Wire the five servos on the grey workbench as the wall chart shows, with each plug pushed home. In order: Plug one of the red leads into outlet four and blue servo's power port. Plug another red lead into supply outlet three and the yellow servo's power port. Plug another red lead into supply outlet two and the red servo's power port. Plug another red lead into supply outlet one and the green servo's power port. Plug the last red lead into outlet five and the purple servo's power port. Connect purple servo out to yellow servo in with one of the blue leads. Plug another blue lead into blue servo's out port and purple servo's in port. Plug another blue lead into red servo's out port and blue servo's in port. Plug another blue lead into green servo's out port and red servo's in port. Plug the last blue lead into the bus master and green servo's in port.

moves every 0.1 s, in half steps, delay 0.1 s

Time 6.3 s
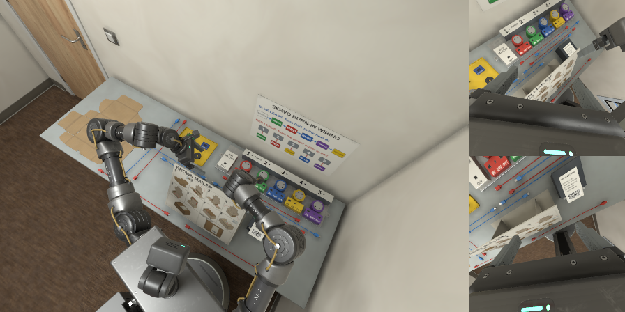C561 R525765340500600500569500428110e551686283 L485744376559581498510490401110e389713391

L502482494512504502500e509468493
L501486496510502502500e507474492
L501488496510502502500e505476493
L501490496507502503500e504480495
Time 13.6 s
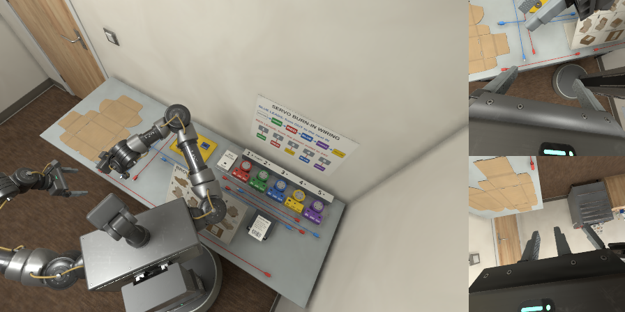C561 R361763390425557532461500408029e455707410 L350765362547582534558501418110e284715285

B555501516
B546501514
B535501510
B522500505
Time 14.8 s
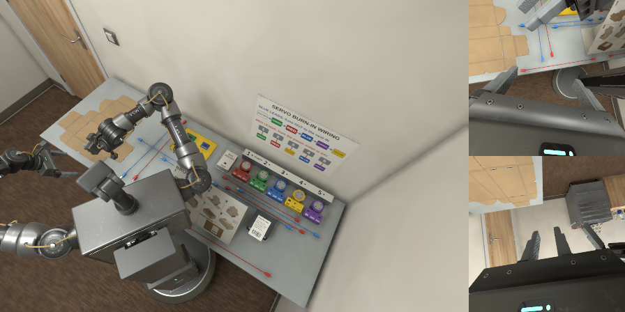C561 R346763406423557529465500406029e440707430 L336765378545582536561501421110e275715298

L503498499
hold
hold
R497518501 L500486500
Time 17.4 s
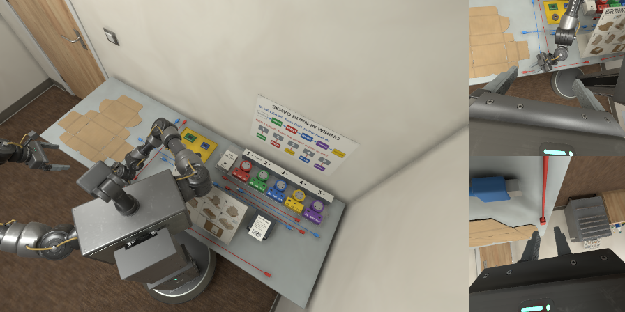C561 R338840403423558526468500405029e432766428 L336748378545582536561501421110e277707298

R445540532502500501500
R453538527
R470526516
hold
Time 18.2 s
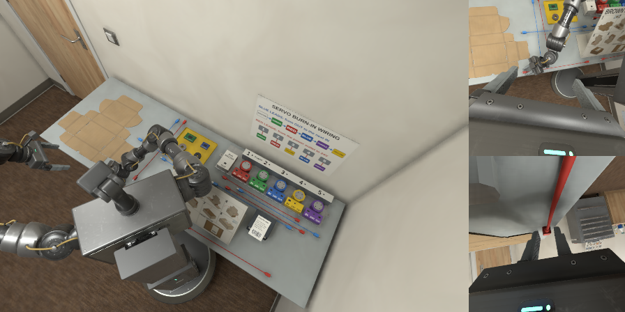C561 R328847409422557526468501405029e427771423 L336748378545582536561501421110e277707298

R500500500500500500471 L500500500500500500460
L500500500500500500460
L500500500500500500460
hold
L500500500500500500460
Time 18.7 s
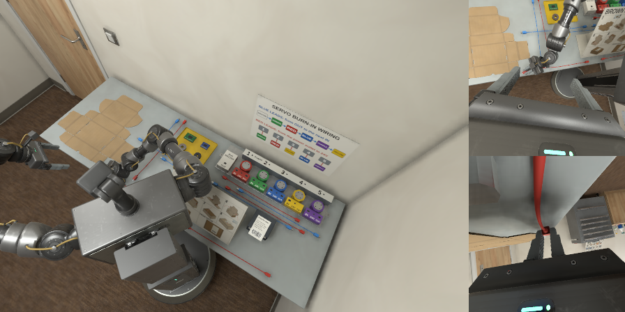C561 R328847409422557526468500405014e427771423 L336748378545582536561501421087e277707298

L502500501500500500460
L503500499500500500468
hold
L500498500
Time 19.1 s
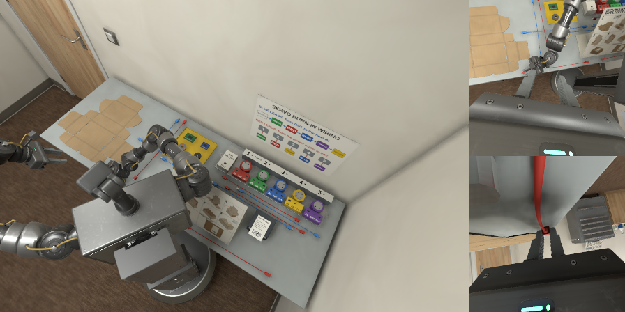C561 R328847409422557526468500405014e427771423 L336748378545582536561501421034e277707298

hold
R500492500
R501478503
R501450513
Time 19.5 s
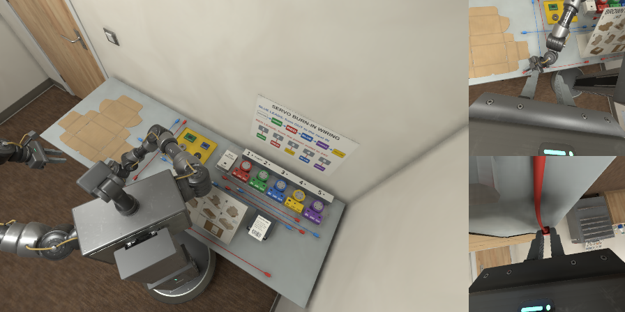C561 R328846409422557526468501405014e428770424 L336748378545582536561501421034e277707298

R502416527
R504388540e523416541
R505372553500498500500e530402544
R506370567e537400542
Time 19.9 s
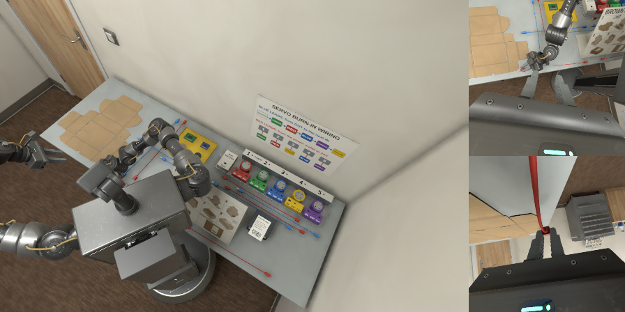C561 R329830415422557526468501405014e431756430 L336748378545582536561501421034e277707298

R508372578e543406538
R509376583e540408530
R509378583e539410522
R508378585e540414518 Le501496496
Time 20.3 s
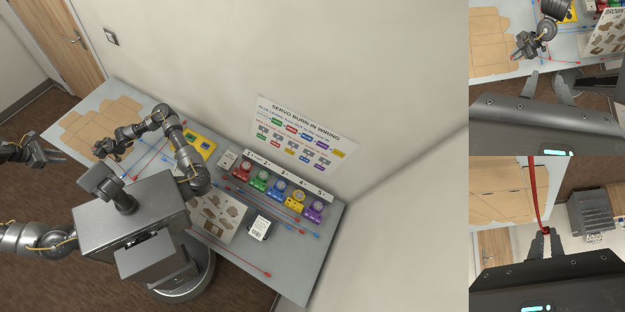C561 R330806429422557526469500405014e439738436 L336748378545582536561501421034e277707298

R509378583498498499500e538420513
R508380585e536426507
R510382583e532428502
R510378585e525430497
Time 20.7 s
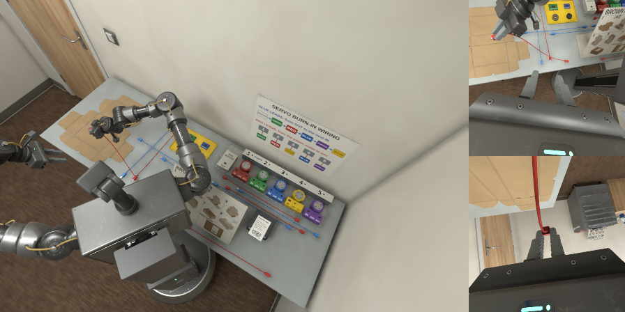C561 R332780447422558525470500405014e446724438 L336748378545582536561501421034e277707298

R510378585e522434493
R509380581e517440489
R512384575e508444486
R520396548e516448487
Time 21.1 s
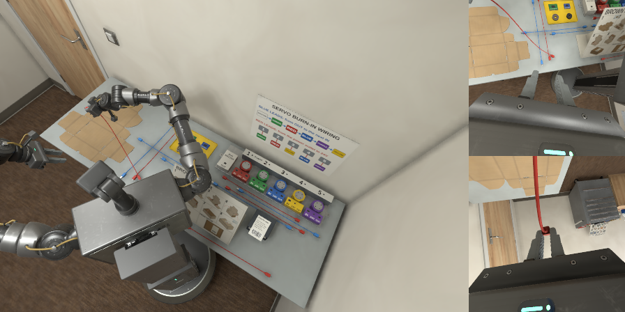C561 R333760461422558524470500405014e449712436 L336748378545582536561501421034e277707298

R535416509e534450494
R552442460e559456502 L509502505500496500500
R569464415e575460506 L522504515499490502500
R580478387e581460501 L544512536497480501500
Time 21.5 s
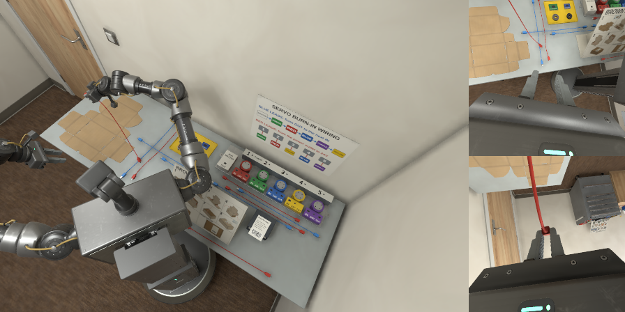C561 R340745461422557525470500405014e459703436 L337748379545582536562500422034e277706299

R584484378500498500500e574460497 L570518562497466503500
R576484386e562460490 L591524580497456501500
R566480403e546460486 L604526592499450502500
R548474431 L604526592500448500500
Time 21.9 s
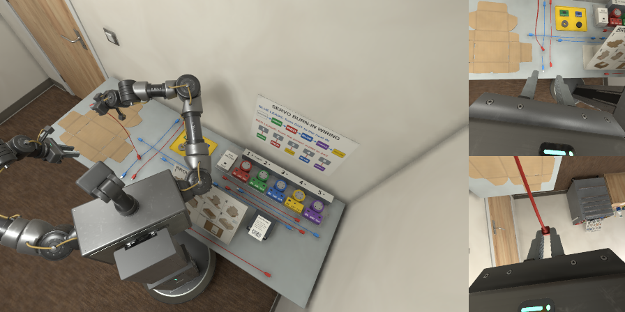C561 R356741439421557525470500405014e472695435 L350752391535583544578500438034e285699319

R527464457 L603526589503448499500
R512458481 L586522576505456498500
R500450494 L562516556505468498500
R498438499 L534508533503482499500
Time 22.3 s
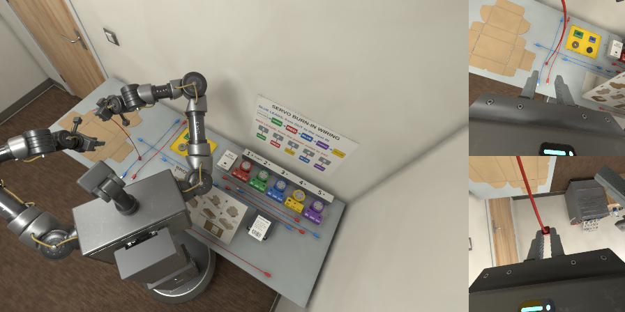C561 R361734432422557524470500404014e474690432 L369756407520583553594500465034e302692343

R496416499 L513502511
R497394497e507446464
R500376496e505438455
R499366497e501438449
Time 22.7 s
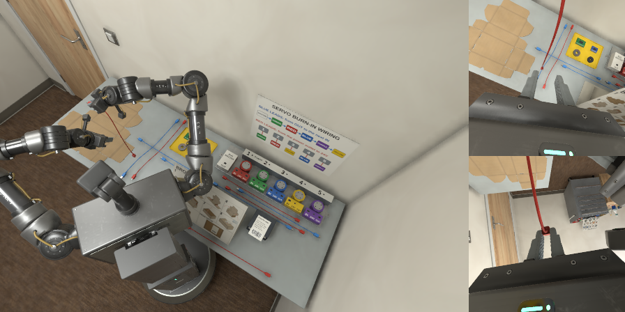C561 R361718432422557524470500404014e476680426 L371757409517582554595500470034e305691346

R500362500
R500362500
R500362500
R500364500
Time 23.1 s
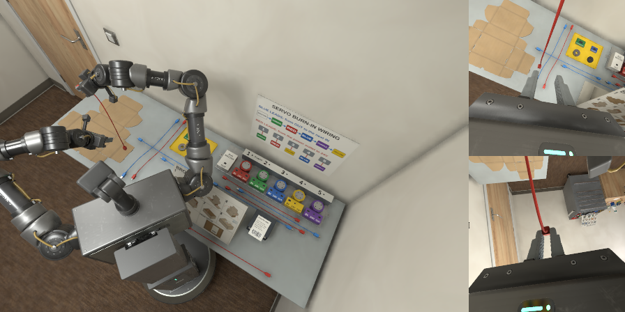C561 R361688432422558524471500404014e474670415 L371757409517582554595500470034e305692346

R498362499
R498366499
R500370500
R500390500
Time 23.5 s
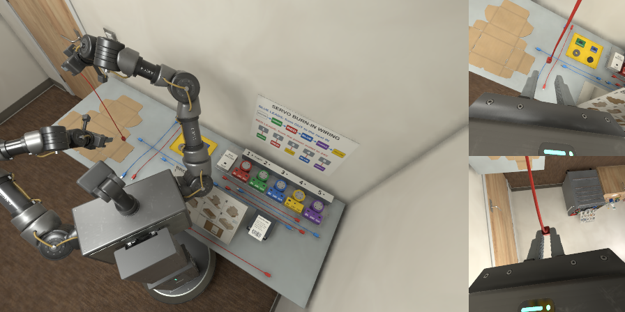C561 R361665432422558524471500404014e465660400 L371757409517582554595500470034e305692346

R500418500
R500452500
R501478503
hold
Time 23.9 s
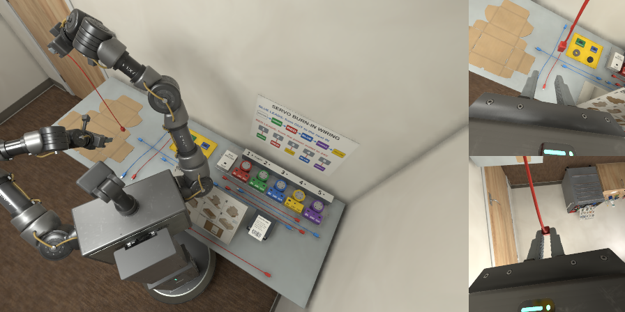C561 R360651431422557524471500404014e456656390 L371757409517582554595500470034e305692346

hold
hold
hold
hold
